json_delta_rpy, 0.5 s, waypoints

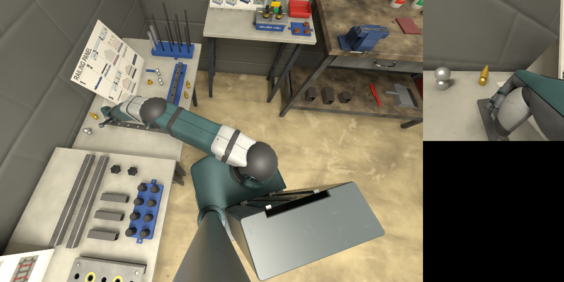R 579 610 18, -3 44 -90, 92 37 15, 0, tips 21 44 80, 17 48 125, 6 43 74. Base. Camera -6 158 814, 35 -10 -93, -28 -96 0

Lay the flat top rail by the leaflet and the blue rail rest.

{"arm": {"position": {"x": -15.5, "y": -5.6, "z": -6.4}, "rotation": {"roll": 0.1, "pitch": 0.1, "yaw": 0.1}, "thumb": {"thumb_x": -0.1, "thumb_y": -0.1, "thumb_z": -0.1}, "index": {"index_x": 0.2, "index_y": 0.8, "index_z": 0.1}, "middle": {"middle_x": 0.0, "middle_y": 0.0, "middle_z": -0.1}}, "base": {"forward": 0.1, "left": 0.0, "turn_left": 0.0}}
